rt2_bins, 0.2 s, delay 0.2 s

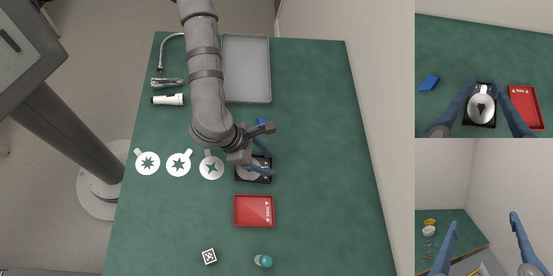R 396 -538 440, 98 -17 -7, -13 -90 41, 124. L 750 181 60, 62 25 -75, 38 -92 0, 37. Camera 714 -104 716, -21 37 -91, 87 49 0

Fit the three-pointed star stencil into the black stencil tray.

0 128 128 128 128 128 128 0 111 129 141 128 128 128 51
